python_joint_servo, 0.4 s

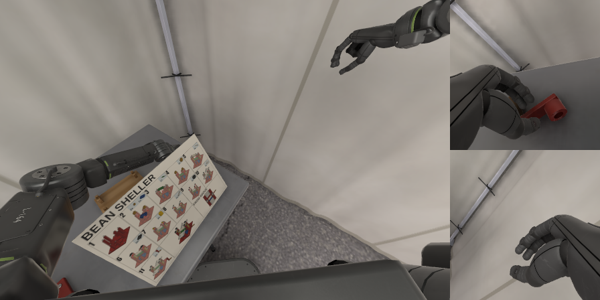R joints 99 76 -68 99 93 -65 5, 543 -361 1230, 28 10 -96, 90 33 29, 16, tips 13 25 105, 20 53 105, 5 54 105, -8 34 55, -18 33 50. L joints 66 33 -98 68 46 -33 60, 629 173 769, -1 -10 -100, -100 7 1, 20, tips 12 -23 104, 20 -56 105, 6 -56 105, -8 -34 55, -18 -33 50. Torso joints 740. Base. Camera 131 -8 1405, 64 -6 -77, -9 -100 0
right.servo_j([1.720, 1.328, -1.189, 1.728, 1.616, -1.141, 0.087])
right.gripper.move(0.016)
right.move_thumb(0.013, 0.025, 0.105)
right.move_index(0.020, 0.053, 0.105)
right.move_middle(0.005, 0.054, 0.105)
right.move_ring(-0.008, 0.034, 0.055)
right.move_little(-0.018, 0.033, 0.050)
left.servo_j([1.149, 0.574, -1.719, 1.192, 0.805, -0.581, 1.050])
left.gripper.move(0.020)
left.move_thumb(0.012, -0.023, 0.104)
left.move_index(0.020, -0.056, 0.105)
left.move_middle(0.006, -0.056, 0.105)
left.move_ring(-0.008, -0.034, 0.055)
left.move_little(-0.018, -0.033, 0.050)
torso.move(0.740)
base.move(0.000, 0.000, 0.000)

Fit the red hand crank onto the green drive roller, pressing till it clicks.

right.move_thumb(0.013, 0.026, 0.105)
right.move_ring(-0.009, 0.034, 0.056)
right.move_little(-0.017, 0.033, 0.050)
left.servo_j([1.126, 0.557, -1.715, 1.157, 0.789, -0.560, 1.052])
left.move_thumb(0.013, -0.024, 0.104)
left.move_index(0.020, -0.054, 0.105)
left.move_middle(0.006, -0.055, 0.105)
left.move_ring(-0.008, -0.034, 0.054)
left.move_little(-0.017, -0.033, 0.050)
